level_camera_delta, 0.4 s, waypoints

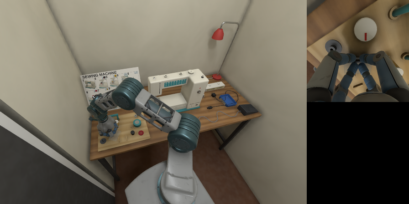R -281 783 437, 7 100 -2, 86 -5 51, 15, tips 0 -20 158, 19 0 158, 0 14 158, -12 0 158. Base. Head -26 47. Camera 1533, 0 74 68, 100 0 0

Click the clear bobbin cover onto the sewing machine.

R499502499499501500485t500504499i493500497m500491496r508500497 B500500500
